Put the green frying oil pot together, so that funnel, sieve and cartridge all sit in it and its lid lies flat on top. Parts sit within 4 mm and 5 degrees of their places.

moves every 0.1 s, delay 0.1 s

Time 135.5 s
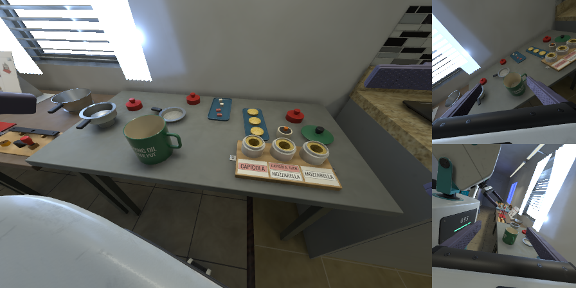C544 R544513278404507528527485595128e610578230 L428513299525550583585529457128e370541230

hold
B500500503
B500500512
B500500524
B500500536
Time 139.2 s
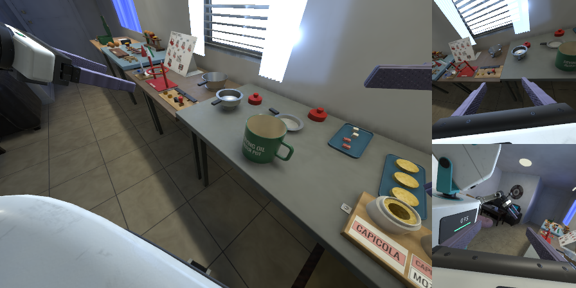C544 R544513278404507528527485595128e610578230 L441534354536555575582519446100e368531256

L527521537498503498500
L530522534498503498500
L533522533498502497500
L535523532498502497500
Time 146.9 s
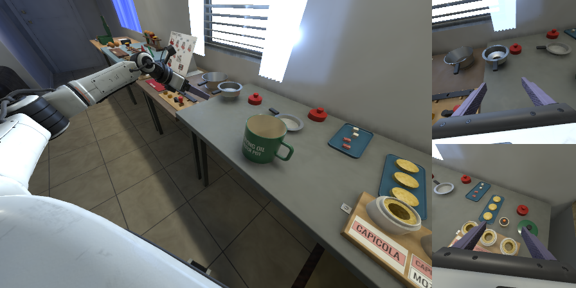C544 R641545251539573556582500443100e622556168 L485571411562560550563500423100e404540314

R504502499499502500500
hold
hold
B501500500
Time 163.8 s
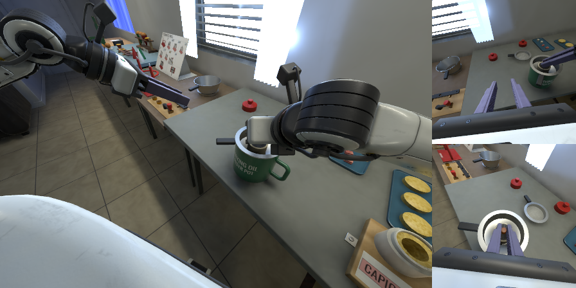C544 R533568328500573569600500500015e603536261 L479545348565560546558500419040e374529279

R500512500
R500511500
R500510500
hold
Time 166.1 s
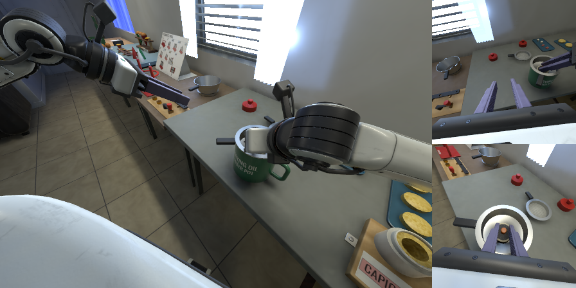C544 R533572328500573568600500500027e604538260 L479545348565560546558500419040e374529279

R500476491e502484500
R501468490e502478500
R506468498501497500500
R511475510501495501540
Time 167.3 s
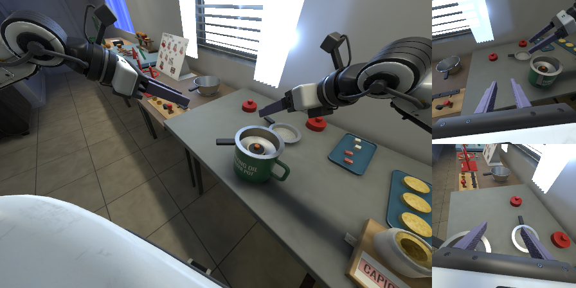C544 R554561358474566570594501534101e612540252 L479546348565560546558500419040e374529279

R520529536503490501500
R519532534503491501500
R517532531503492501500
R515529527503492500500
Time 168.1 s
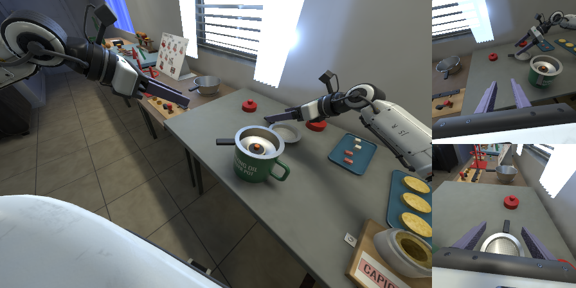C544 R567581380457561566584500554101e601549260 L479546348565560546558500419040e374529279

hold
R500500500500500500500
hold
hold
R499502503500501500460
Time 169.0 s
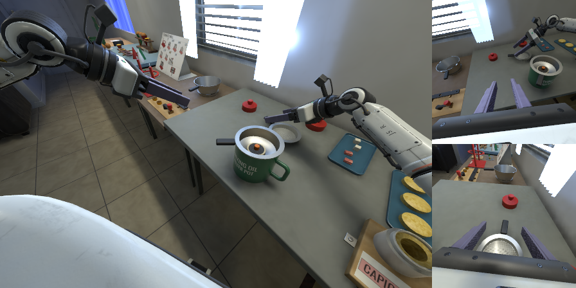C544 R566585383459561568586500551090e596550263 L479546348565560546558500419040e374529279

R494516515500504500466
R495513512
R495510509
R497507506
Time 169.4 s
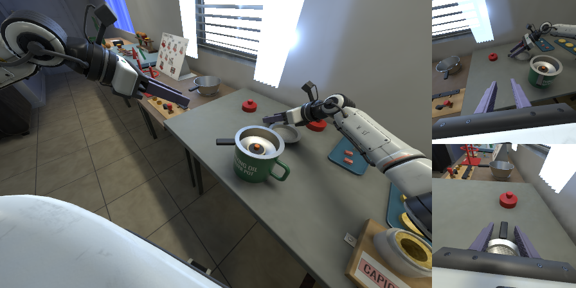C544 R563591389462561569588501548045e588550268 L479546348565560546558500419040e374529279

R499504503
R500501501
hold
R500500500500501499460
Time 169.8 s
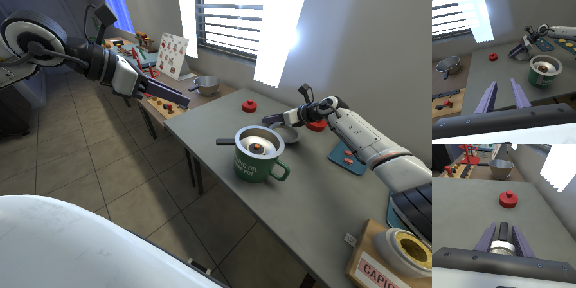C544 R563593390462561569588500548045e586550268 L479546348565560546558500419040e374529279

R500500500500501500460
R500500500500500500460
hold
R500500500500500500474
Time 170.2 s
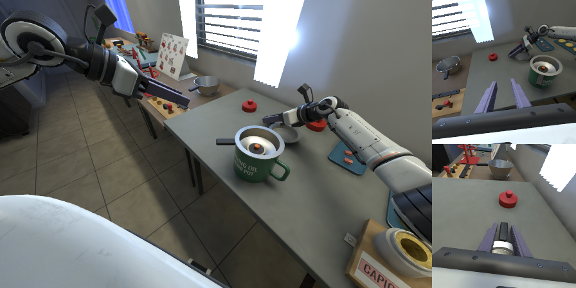C544 R563593390463561569588500547022e587550268 L479546348565560546558500419040e374529279

hold
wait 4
R500491500
R500480499
R498467496
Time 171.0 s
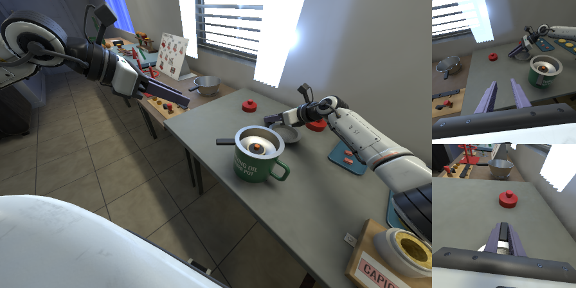C544 R563588390463561570588500547021e588549268 L479546348565560546558500419040e374529279

R496458491500501500500
R493455483500502500500
R489457474500503500500
R487460469500504500500
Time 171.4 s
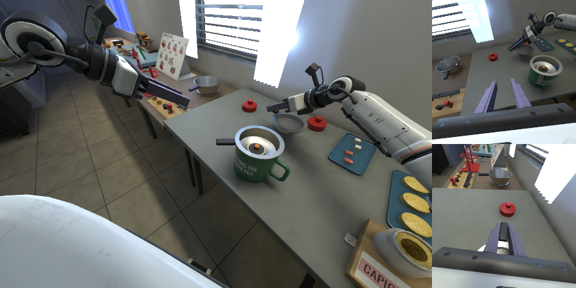C544 R560570383465561571590499544021e599543263 L479546348565560546558500419040e374529279

R486464467499504500500
R485470465499504500500
R484475462499504500500
R483482459499505501500
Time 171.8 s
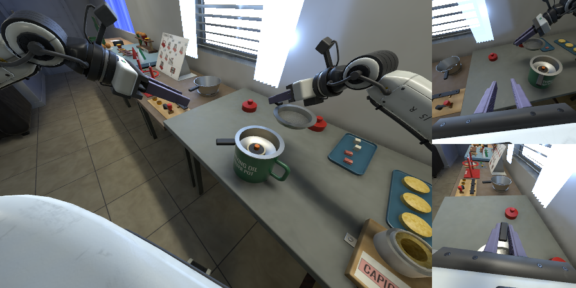C544 R553556367471561574593499537021e609537255 L479546348565560546558500419040e374529279

R481489456499506501500
R480494454500506500500
R480497453499506500500
R480498452499506500500
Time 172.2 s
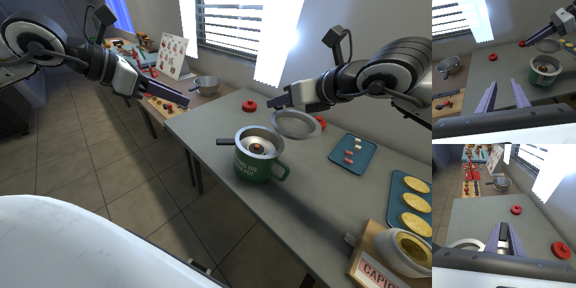C544 R545553347477561576596500528021e615535250 L479546348565560546558500419040e374529279

R480498453499506500500
R482498457499506500500
R484499462499505500500
R487499471499504500500
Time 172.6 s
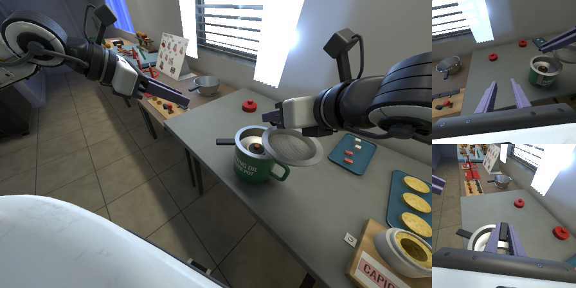C544 R538552330484561578598500521021e615533250 L479546348565560546558500419040e374529279

R491499480
R494500488499501500500
R497500494
hold
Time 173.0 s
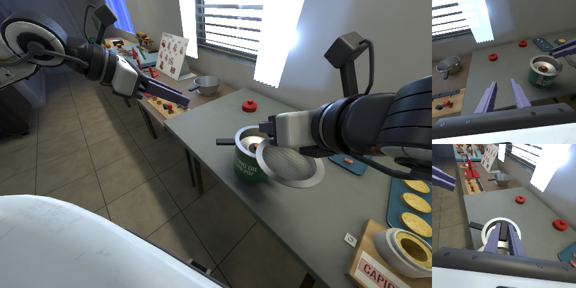C544 R534552322486561578598500517021e613532251 L479546348565560546558500419040e374529279

hold
hold
R499501505
R497502512
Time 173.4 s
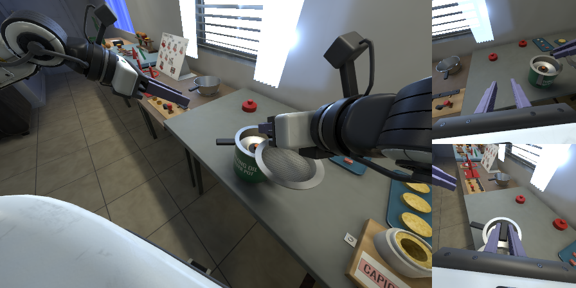C544 R534552323486561578598500517021e613532252 L479546348565560546558500419040e374529279

R495504522
R494505531
R493505537
R492505539e485500514
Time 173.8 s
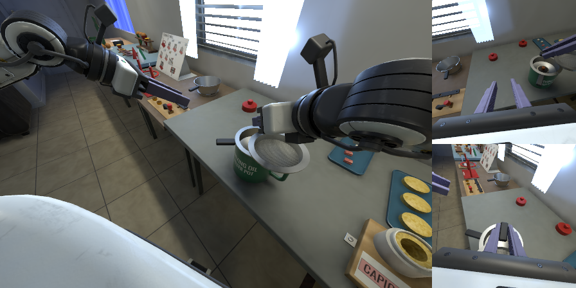C544 R531554337486562577598500517021e608533257 L479546348565560546558500419040e374529279

R493505538
R493506535
R495510524
R498512512
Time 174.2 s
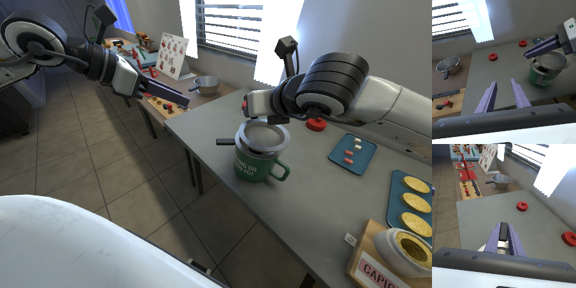C544 R529557350486562578598500517021e602534262 L479546348565560546558500419040e374529279

R500512504
R499513500
R499512499
R500511500
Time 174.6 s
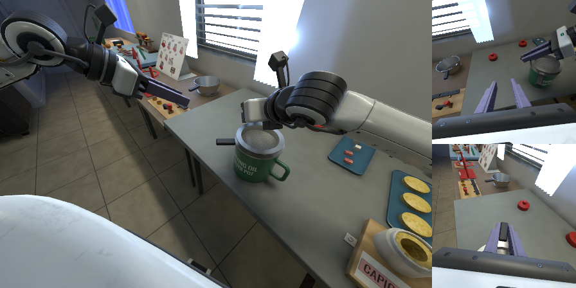C544 R528563351486561578598500517021e602538262 L479546348565560546558500419040e374529279

R501507500
R500504500500500500518
hold
R500502500
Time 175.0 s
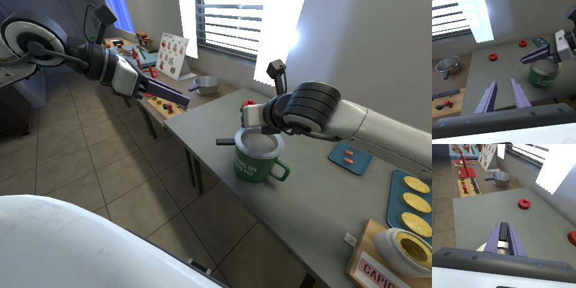C544 R529565351486561578598500518021e602539262 L479546348565560546558500419040e374529279

R500501500
hold
hold
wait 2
R501493497
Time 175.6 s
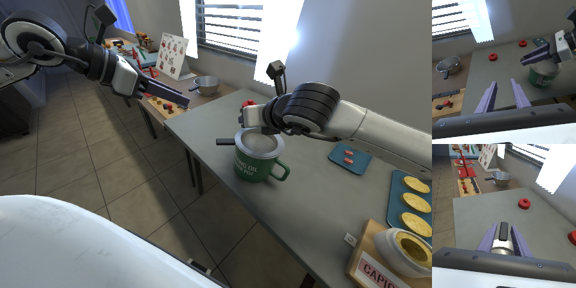C544 R529565351486561578598500518039e602539261 L479546348565560546558500419040e374529279

R502485493
R507477487499502500500
R515476482499505500540
R528486479499509500540
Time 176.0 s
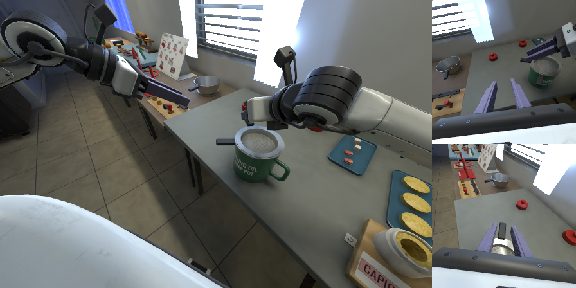C544 R534556344490562578599500512039e604535260 L479546348565560546558500419040e374529279

R541498477499513501540e520494482
R548505475499516501540
R550508474498517501540
R550509474498518501500
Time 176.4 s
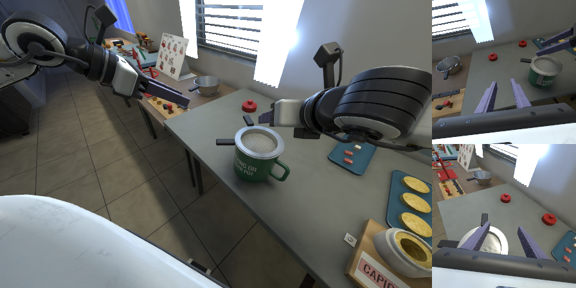C544 R552558334505563578600502492100e614534251 L479546348565560546558500419040e374529279

R551508474498518501500
R551508473498517501500
R551509473498517501500
R550509473498518501500e515500474
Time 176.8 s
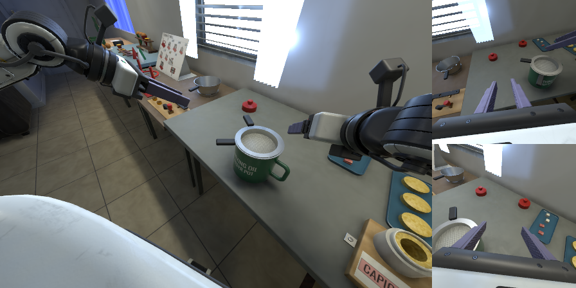C544 R577562321526565571593504463100e622536239 L479546348565560546558500419040e374529279

R549508472498518501500e514499473
R550508472498517500500e514500471 Le500502502
R550508472498517500500
R548507471499517501500
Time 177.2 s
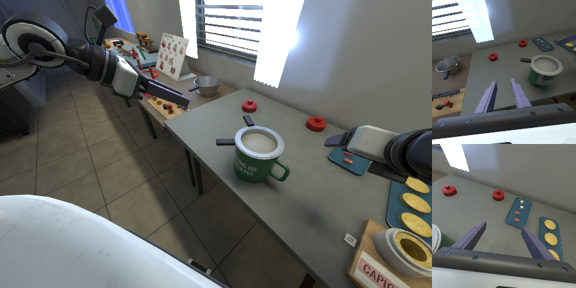C544 R596564310541567562582504442100e628536226 L479546348565560546558500419040e374529279

R547507469499517501500
R546508467498517501500
R544508466498517501500
R542508464498517501500
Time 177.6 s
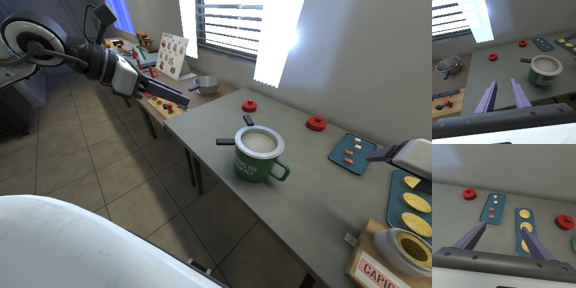C544 R619568294555569547562504421100e632537210 L479546348565560546558500419040e374529279

R541507462499516501500
R539507461499516501500e502494462
R538507460498516500500
R536506458498515500500
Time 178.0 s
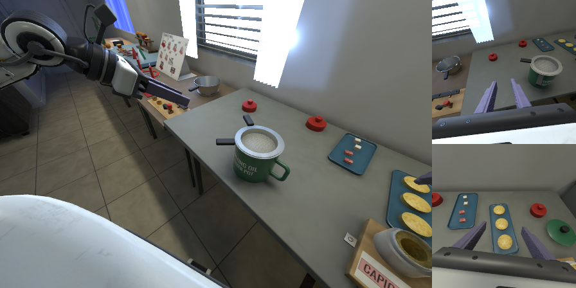C544 R634571278563570533543503410100e633535194 L479546348565560546558500419040e374529279

R535507456498515501500
R535507455499515501500
R534507456499516501500
R533506456499516501500
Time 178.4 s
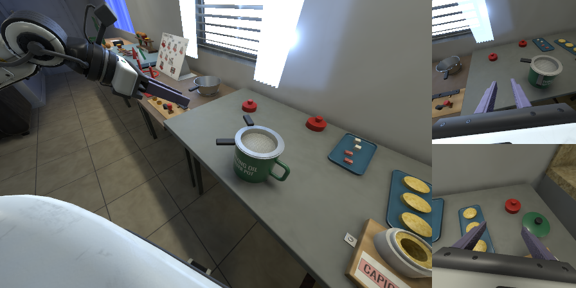C544 R650574259568572517521502402100e630532177 L479546348565560546558500419040e374529279

R533506456498515501500
R531506459498513501500
R527506464499512501500
R520504473499510500500
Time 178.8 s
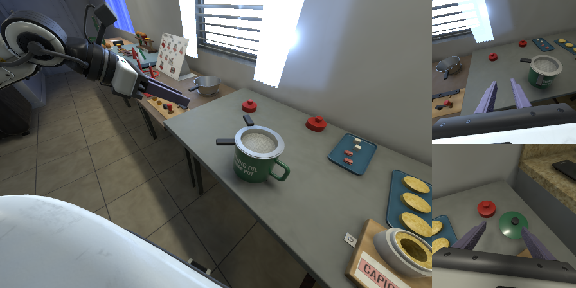C544 R664577241568573501500501400100e625529165 L479546348565560546558500419040e374529279

R514502480499507500500
R508502489500504500500
R504501495500502500500
hold
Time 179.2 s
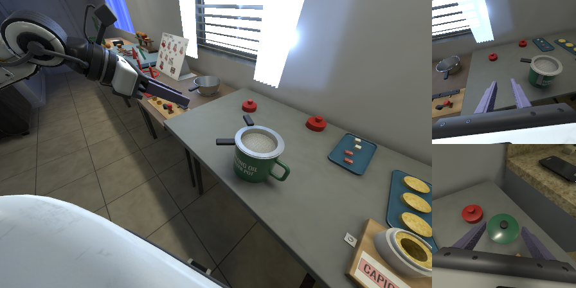C544 R668578234568573495493500400100e624528163 L479546348565560546558500419040e374529279

hold
R500500500
hold
R500500500500500500460
R502503500500500500460
R504507500500500500460
